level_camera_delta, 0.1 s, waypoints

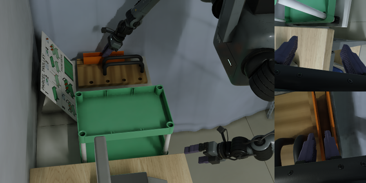R -98 1452 1603, -52 85 -8, -16 0 99, 22. L 314 1333 872, -71 66 24, 69 72 4, 94. Base. Camera 1519, 4 74 67, 100 -6 0

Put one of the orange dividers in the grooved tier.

R495524498500500498500 L500500500500500499500 B500500500
